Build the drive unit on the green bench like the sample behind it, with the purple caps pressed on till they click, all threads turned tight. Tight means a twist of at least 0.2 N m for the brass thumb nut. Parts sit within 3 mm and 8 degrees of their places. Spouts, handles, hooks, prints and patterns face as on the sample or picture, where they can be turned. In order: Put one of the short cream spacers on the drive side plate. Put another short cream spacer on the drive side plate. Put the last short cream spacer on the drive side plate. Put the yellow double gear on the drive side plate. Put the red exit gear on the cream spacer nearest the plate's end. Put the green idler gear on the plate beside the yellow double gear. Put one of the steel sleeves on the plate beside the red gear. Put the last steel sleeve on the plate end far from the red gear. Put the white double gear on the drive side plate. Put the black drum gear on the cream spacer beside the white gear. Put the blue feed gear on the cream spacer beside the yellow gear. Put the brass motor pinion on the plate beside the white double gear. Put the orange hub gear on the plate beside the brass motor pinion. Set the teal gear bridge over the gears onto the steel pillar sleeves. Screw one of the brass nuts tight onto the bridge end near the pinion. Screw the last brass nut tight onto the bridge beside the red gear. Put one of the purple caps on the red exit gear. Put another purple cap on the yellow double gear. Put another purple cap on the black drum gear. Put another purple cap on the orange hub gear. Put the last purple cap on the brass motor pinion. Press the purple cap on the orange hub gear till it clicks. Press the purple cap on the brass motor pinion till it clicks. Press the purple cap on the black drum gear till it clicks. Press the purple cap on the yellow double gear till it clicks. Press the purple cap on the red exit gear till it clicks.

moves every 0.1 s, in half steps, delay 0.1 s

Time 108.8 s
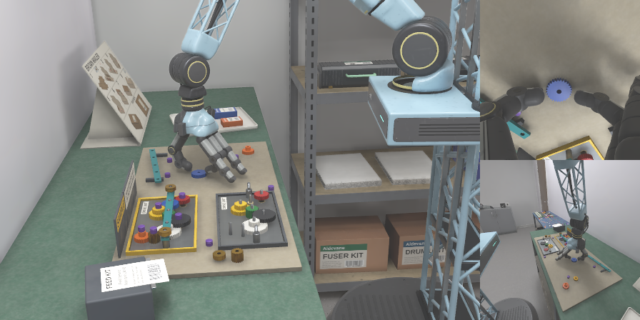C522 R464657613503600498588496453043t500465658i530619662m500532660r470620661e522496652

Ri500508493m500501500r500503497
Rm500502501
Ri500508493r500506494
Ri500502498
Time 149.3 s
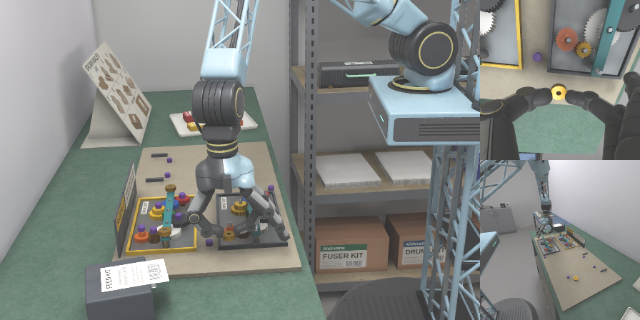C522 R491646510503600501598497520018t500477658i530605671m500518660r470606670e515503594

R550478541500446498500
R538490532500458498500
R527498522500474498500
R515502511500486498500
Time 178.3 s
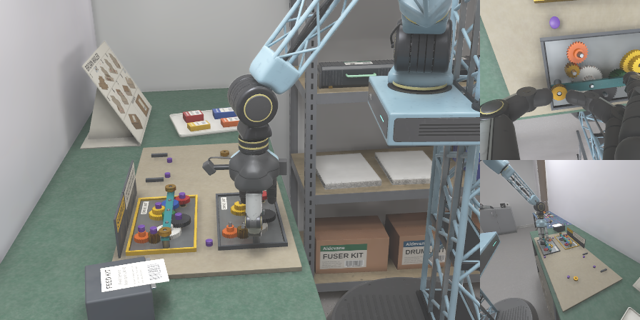C522 R504649520501600509515491598018t500478658i530605671m500519660r470606671e579495534

R500500502500570500500
R502500500500542500500
hold
R500500502500502500500
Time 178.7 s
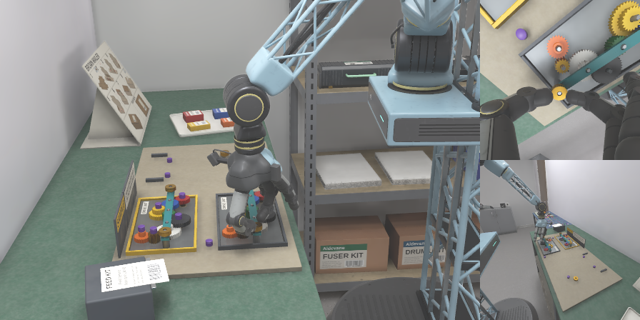C522 R504649520505600507556491583018t500478658i530605671m500519660r470606671e582500529

hold
hold
hold
hold
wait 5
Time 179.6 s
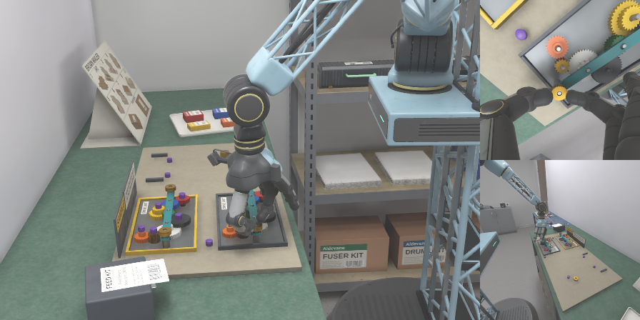C522 R504649520505600507556491583018t500478658i530605671m500519660r470606671e582500529

hold
hold
R500500502500496500500t500501500m500497499
R500500502500492500500t500501500m500499500
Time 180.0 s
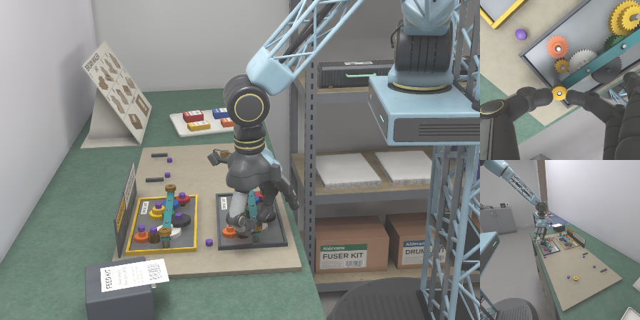C522 R504649520505600507556491583018t500477658i530605671m500519660r470606671e582500529

R500500502500488500500t500499500m500501500
R502500502500484500500
R502500502500472500500t500498500m500502500
R502500500500456500500t500498500m500502500e498492508
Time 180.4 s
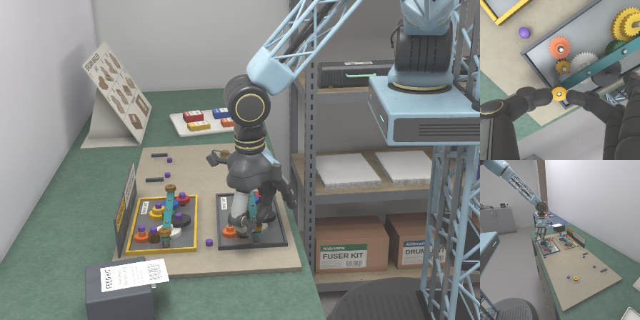C522 R504649520504600508548491587019t500477658i530605671m500519660r470606671e581499530

R500500500500432500500t500494500i500501499m500506500r500501499
R500500500500412500500i500510493m500506500r500510494
R498498502500404500500t500497500i500514490r500513491
R500498500500402498500i500513491r500514490
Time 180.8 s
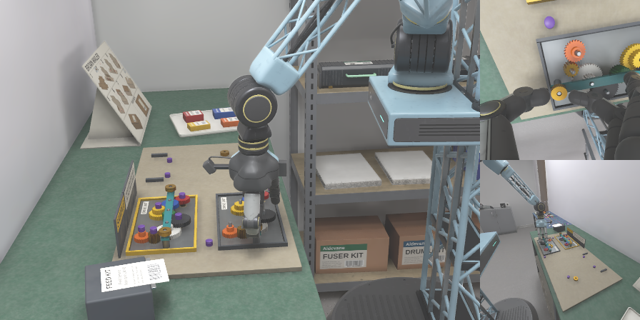C522 R504649520500600509503491600029t500472658i530607670m500524661r470608669e579495534

R500500500500402498500i500509493r500510492
R500500500500402500500i500507495
R500500502500402500500r500503497
R502500500498402498500
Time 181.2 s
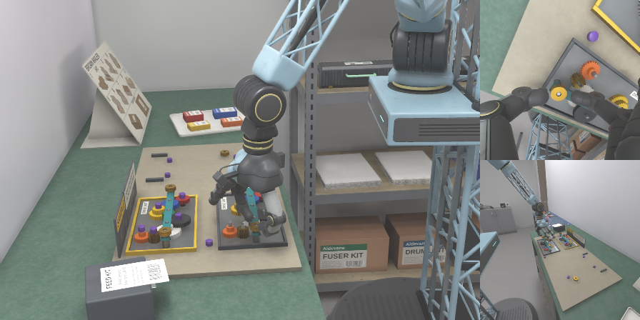C522 R503649520495600507436491577032t500471658i530622659m500526661r470623659e573490542

R500502500498402498500r500501499
R498502502498402498500r500501499
R500502500500402498500i500501499
R500502500500404496500
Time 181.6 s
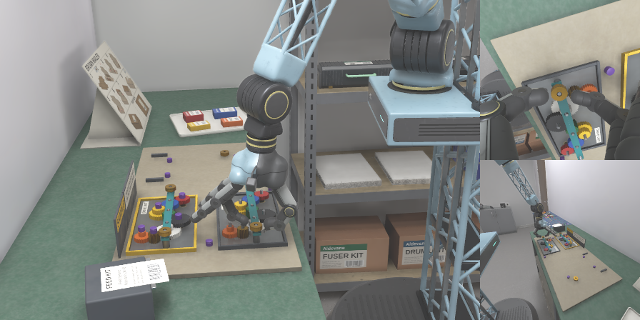C522 R503649520492600501401492514032t500471658i530624658m500526661r470624657e564485553

R500504500500404496500
R498504500498402496500
R500504500500402496500e447502549
R500504502500406498500
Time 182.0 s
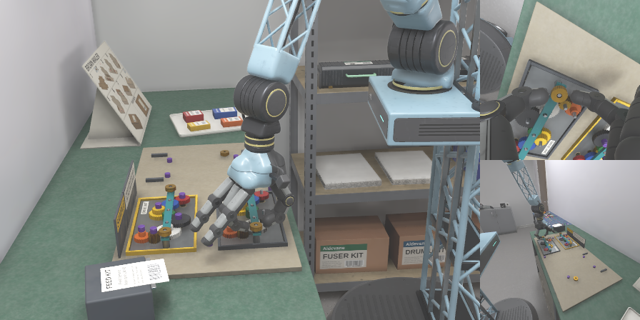C522 R503650520494600497417493445032t500471658i530624658m500526661r470624657e553484564

R502502500500424498500
R500500502500444498500
R500500500500470498500
hold
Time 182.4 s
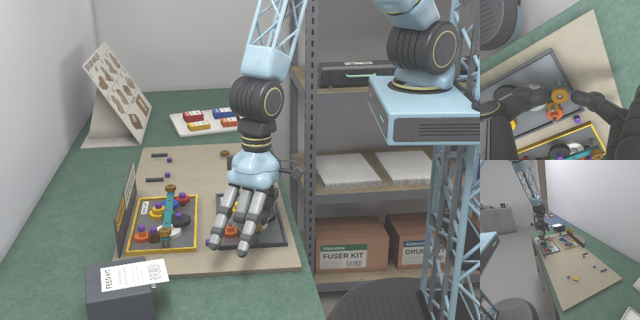C522 R503650520497600495460495408032t500471658i530624658m500526661r470624657e545485572

hold
hold
Rt500504500m500496499
Rt500505500m500494499
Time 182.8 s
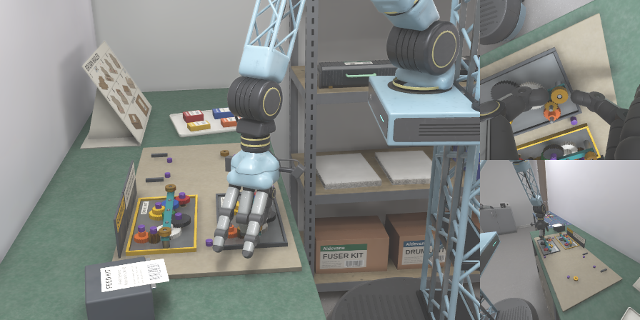C522 R503650520498600495464495407032t500471658i530624658m500526661r470624657e544485572

hold
Rt500504500m500495500
Rt500498500m500499500
Rt500504497i500499501m500491495r500497503
Rt500510494i500496504m500481490r500493506
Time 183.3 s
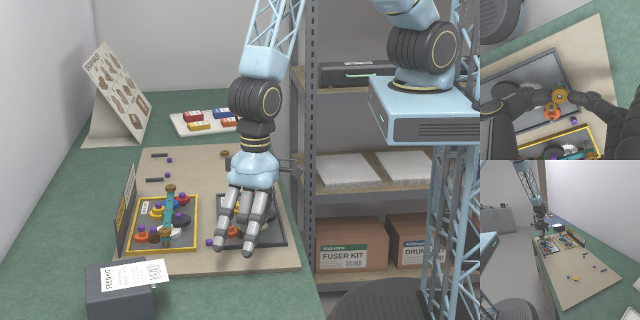C522 R503650520498600495464495407023t500475658i530623658m500521660r470624657e544485572

Rt500515492i500492507m500475485r500493506
R500500502500506500500i500491507m500477487r500492506
R500500502500520500500t500515493i500492506m500476487r500492506
R500500502500538500500i500492506r500492506
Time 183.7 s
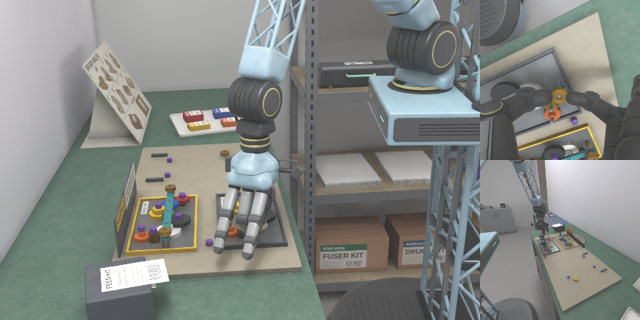C522 R503651520498600495461495408019t500477657i530615665m500519659r470616664e544485572

R500500502500552502500i500492505r500492505
R500500502500562502500r500492505
R500500502500566500500m500475486r500492505
R500500502500566500500i500495503r500492505
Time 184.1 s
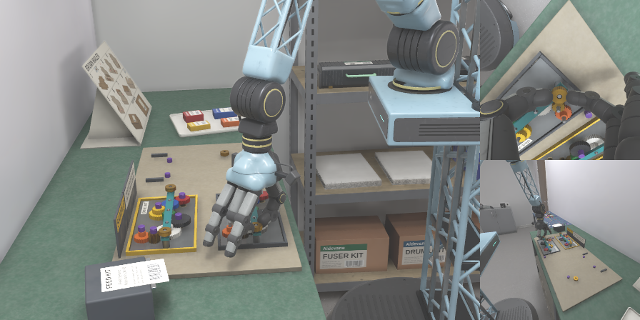C522 R503651520496600496429495430018t500477657i530606671m500519659r470606671e549485567

R500500502500564500500t500515492i500494503r500493504
R500500502500564500500
R500500502500566500500i500496502
R500500502502566502500i500496502r500498500
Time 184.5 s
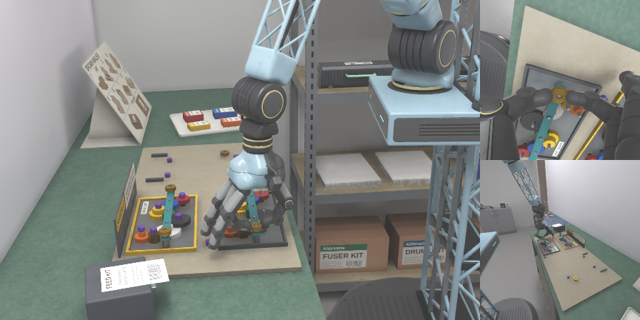C522 R503650520495600498405495471018t500477657i530600674m500519659r470599675e555485561

R500500500502566500500
R500500500500566500500i500497501r500498501
R500500498500566500500i500498501r500498501
R500502496500566502500
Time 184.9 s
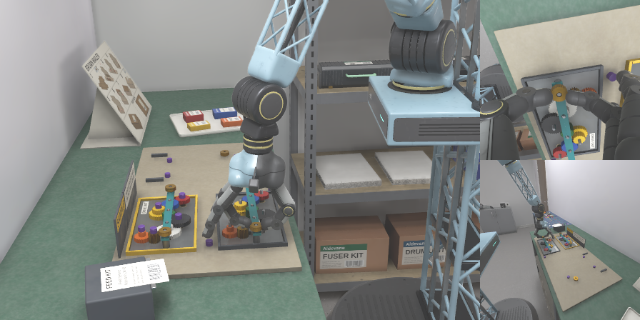C522 R503650521495600501402495519018t500477658i530596676m500518659r470597675e561486554

R500502496500566500500
R500502498500566500500
R498502496500566500500
R496502494500558500500
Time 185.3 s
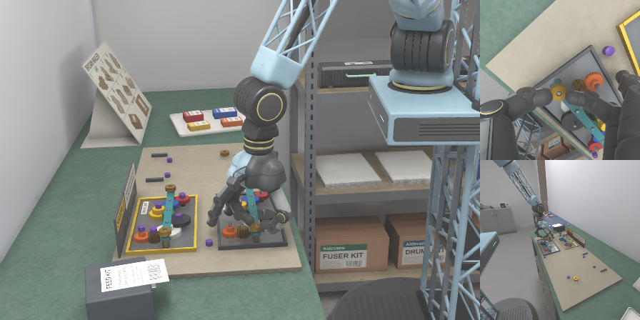C522 R504650521496600503421495562018t500477658i530596676m500518659r470595676e567488548

R496502496500546500500
R498502498500530500500
R496502498500514500500
hold
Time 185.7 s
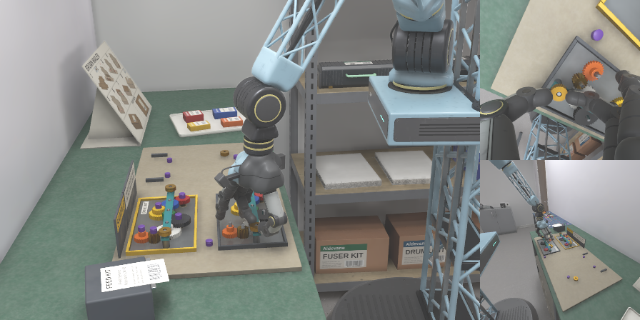C522 R504650521496600504442494581018t500477658i530596676m500518659r470595676e571490544

hold
R494502496500490498500t500508496m500487494
R494502496500480498500t500499500m500499500
R494500496m500500501
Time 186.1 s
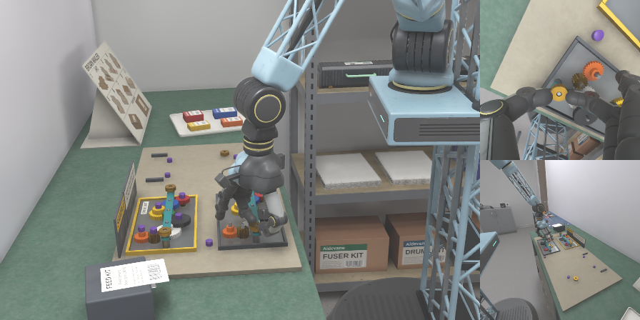C522 R504650521497600505439494579018t500477658i530596676m500518659r470595676e571490544

R496498498498502500500t500499500m500501500e502502496
R496496498500512500500e508502492
R498492498500514500500t500499500m500501500
R498484500500510500500t500496500i500502499m500505500r500502499
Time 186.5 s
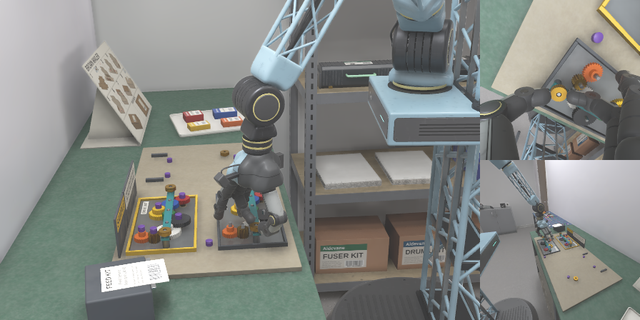C522 R503650520497600504440494580022t500475658i530596676m500520660r470595676e571489544

R502478504i500515492m500506500r500515492
R505480514500492500500t500498500i500517490r500517491
R508486531500480500500i500516490r500516490
R515492559500466498500i500513490r500515489
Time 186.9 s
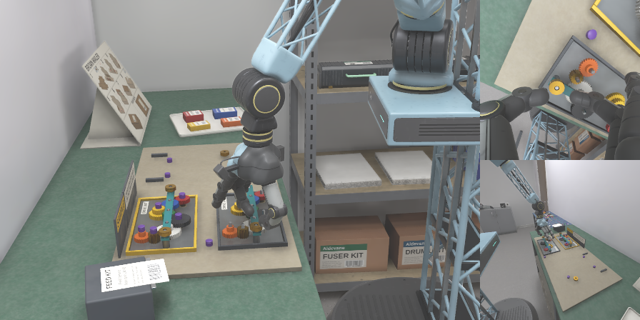C522 R504646522496600504440494580030t500472658i530609669m500525660r470609669e573487545

R523496587500450498500i500512490r500513490
R528498604500440498500i500509493
R528498612500436500500i500506495r500505496
R524500606500438498500
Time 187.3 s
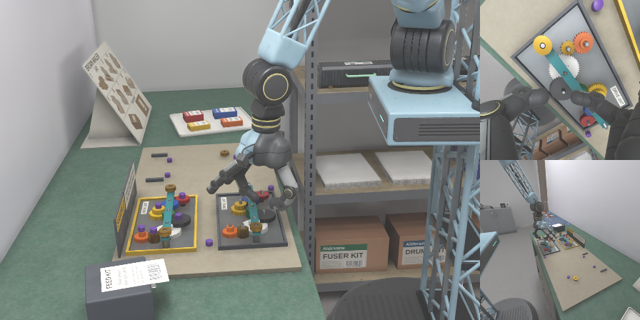C522 R509645541496600503415495552030t500472658i530624658m500526660r470623658e569479558

R518500597500444498500
R515500591500448498500i500503497
R511498587500448498500e480482565
R505498586500448498500e485486551
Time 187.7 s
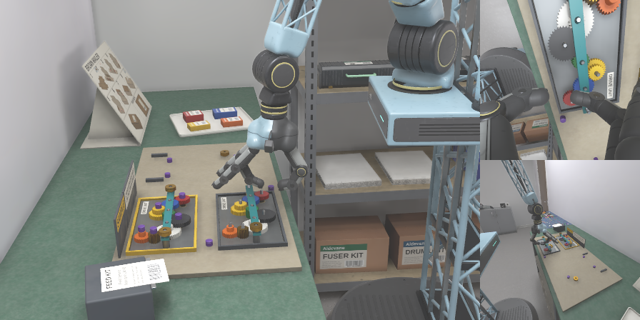C522 R512645561495600500401495512030t500472658i530621660m500526660r470625657e562472576

R503500582500450498500e487488547
R499500582500450500500e483492547
R495500582502450500500e483492547
R491500580502450500500e483494547
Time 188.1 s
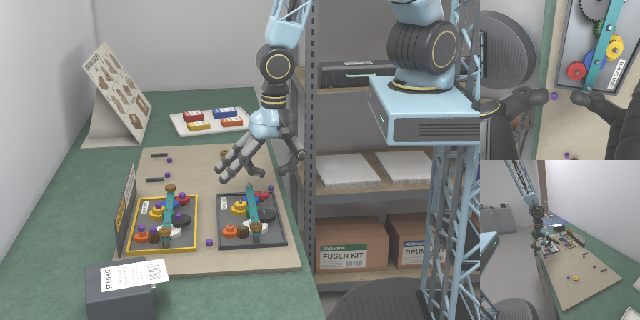C522 R512645579495600498403495475030t500472658i530622659m500526660r470625657e559470588

R487500579502450498500e481498547
R483500581500450498500e479500547
R481500581500450498500e479500543
R477502579502450500500e480504539
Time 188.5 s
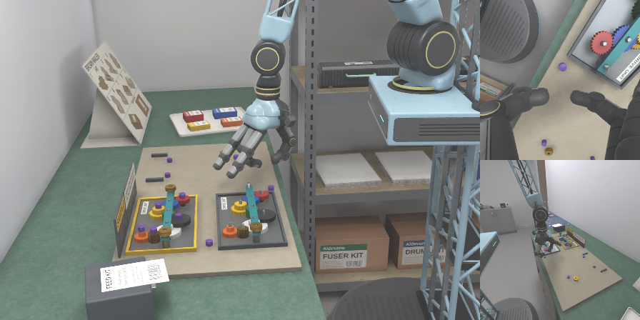C522 R509645596497600497419495442030t500472658i530622659m500526660r470625657e555469599

R471500578502450500500e478506537
R467500578500448500500e476506539
R463500580500448500500e475508549
R459500580502446500500
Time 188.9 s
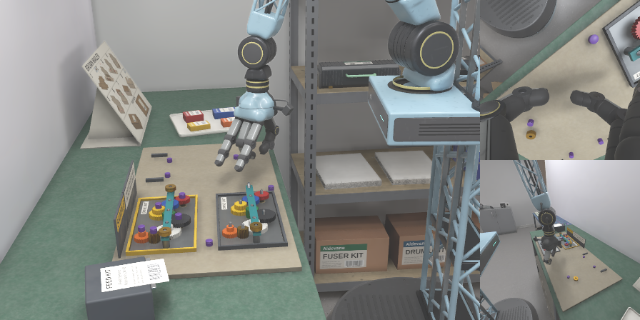C522 R503645612498600496446495416030t500472658i530622659m500526660r470625657e550470608

R455500582502446500500
R449502583500444500500
R445504587500442500500
R441508589500440500500
